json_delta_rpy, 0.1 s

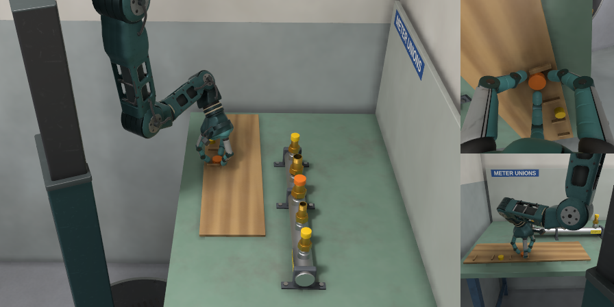R 339 98 852, 0 0 -100, -32 95 0, 42, tips 0 -29 153, 26 15 152, -25 15 153. Base. Camera -158 -1288 1960, 29 75 -60, 93 -36 0

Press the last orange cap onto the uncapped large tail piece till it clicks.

{"arm": {"position": {"x": -0.1, "y": -0.1, "z": -1.4}}}
